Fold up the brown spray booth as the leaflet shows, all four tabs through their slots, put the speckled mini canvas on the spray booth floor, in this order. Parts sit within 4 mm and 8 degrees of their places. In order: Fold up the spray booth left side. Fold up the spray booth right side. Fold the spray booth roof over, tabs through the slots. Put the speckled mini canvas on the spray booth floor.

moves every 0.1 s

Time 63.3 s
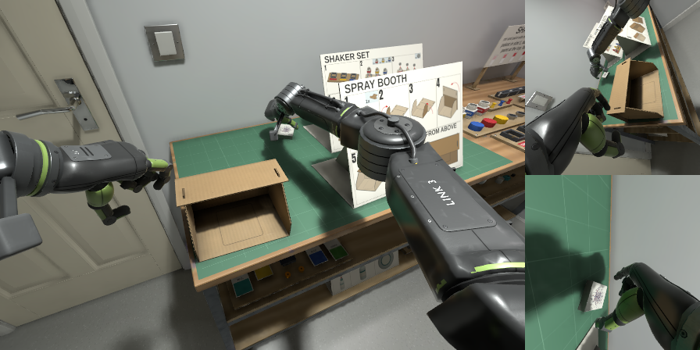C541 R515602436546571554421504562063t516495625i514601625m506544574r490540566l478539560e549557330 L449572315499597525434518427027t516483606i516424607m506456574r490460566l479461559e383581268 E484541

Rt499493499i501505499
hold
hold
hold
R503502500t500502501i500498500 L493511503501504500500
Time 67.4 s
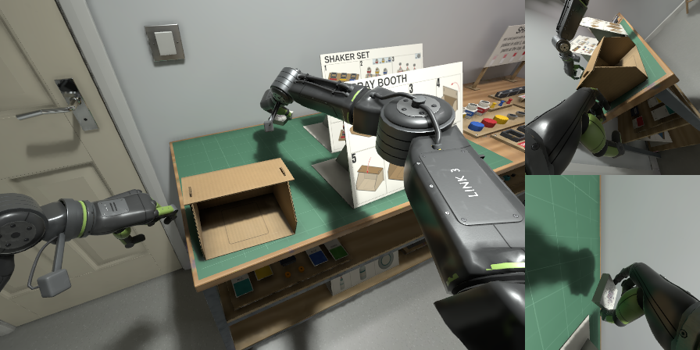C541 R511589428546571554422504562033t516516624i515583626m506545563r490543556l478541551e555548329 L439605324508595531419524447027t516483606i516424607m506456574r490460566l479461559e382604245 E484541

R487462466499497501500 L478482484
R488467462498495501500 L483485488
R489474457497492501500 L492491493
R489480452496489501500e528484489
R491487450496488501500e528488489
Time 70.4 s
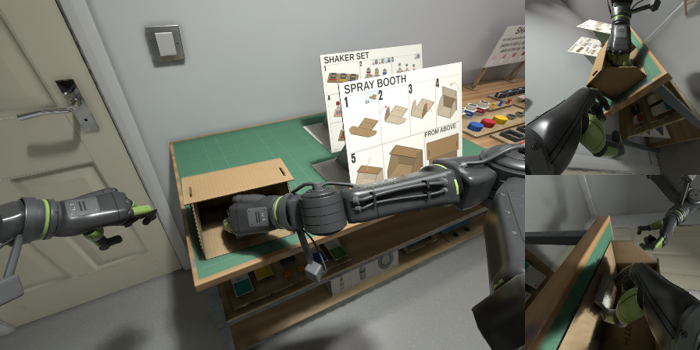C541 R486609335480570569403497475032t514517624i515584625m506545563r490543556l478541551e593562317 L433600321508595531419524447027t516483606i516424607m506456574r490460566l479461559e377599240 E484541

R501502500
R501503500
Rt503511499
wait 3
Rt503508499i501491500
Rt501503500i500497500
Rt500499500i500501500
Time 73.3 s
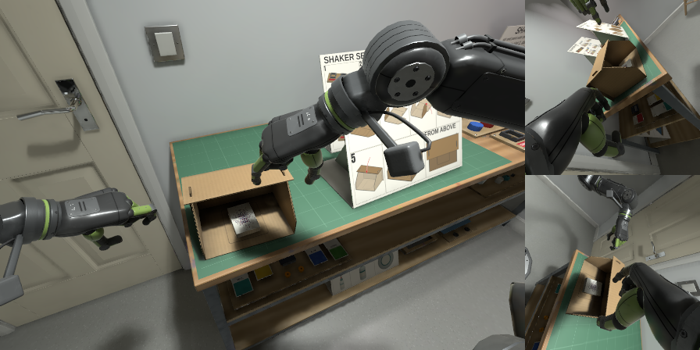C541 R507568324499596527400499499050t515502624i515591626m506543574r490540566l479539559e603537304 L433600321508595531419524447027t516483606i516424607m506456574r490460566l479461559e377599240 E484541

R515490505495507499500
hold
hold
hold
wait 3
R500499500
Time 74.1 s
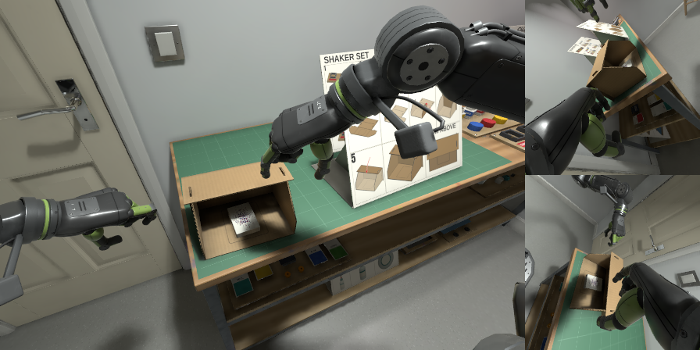C541 R509566325501597524400500503050t515502624i515591626m506543574r490540566l479539559e605537302 L433600321508595531419524447027t516483606i516424607m506456574r490460566l479461559e377599240 E484541

hold
hold
hold
hold
hold
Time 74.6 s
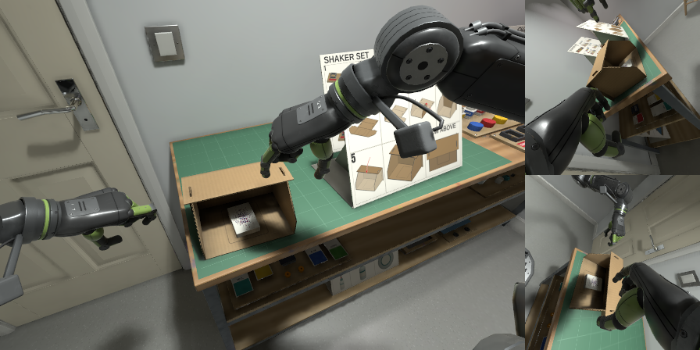C541 R509566325501597524400500503050t515502624i515591626m506543574r490540566l479539559e605537302 L433600321508595531419524447027t516483606i516424607m506456574r490460566l479461559e377599240 E484541

hold
hold
hold
hold
hold
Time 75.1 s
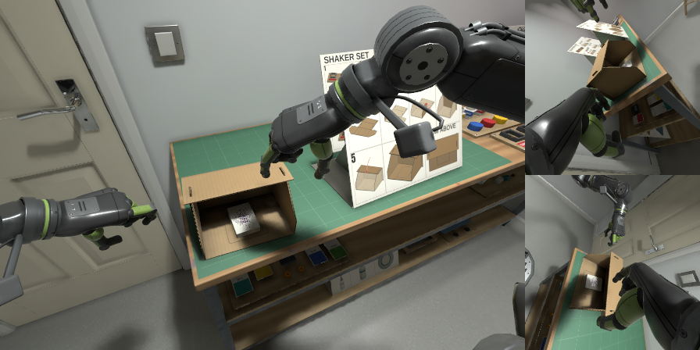C541 R509566325501597524400500503050t515502624i515591626m506543574r490540566l479539559e605537302 L433600321508595531419524447027t516483606i516424607m506456574r490460566l479461559e377599240 E484541

done
